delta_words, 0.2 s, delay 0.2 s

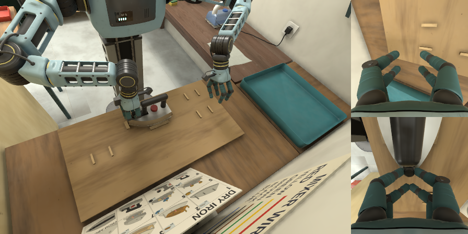R -110 610 395, -5 100 -2, 51 1 -86, 16, tips 18 -17 131, 19 16 131, -19 6 128, -19 -6 128. L 268 573 498, 21 91 -37, -45 43 79, 40, tips 19 28 131, 19 -28 131, -19 -28 131, -19 28 131. Base. Camera 1507, 11 83 54, 99 -13 0

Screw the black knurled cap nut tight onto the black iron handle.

R left 3 away 13 cw 44 close 15t500510497i500484493m500494497r500506497 L right 0 open 1t500500500i500499500m500499500r500500500
